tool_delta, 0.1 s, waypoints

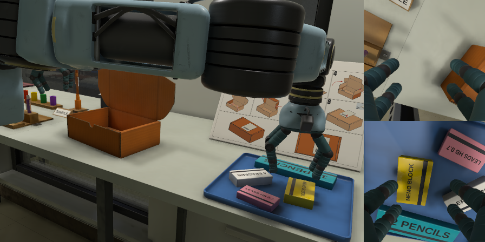R 241 245 563, 1 100 0, -96 1 27, 64, tips 19 -40 131, 19 40 131, -19 40 131, -19 -40 131. L -396 180 959, 18 98 7, 98 -18 -4, 63, tips 19 40 131, 19 -39 131, -19 -39 131, -19 39 131. Base. Camera 1174, 1 27 96, 100 -5 0

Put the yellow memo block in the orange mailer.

R503479505499500517501t500500500i500501500m500501500r500499500 L500499500500501501501t500500500i500499500m500499500r500501500 B500500500
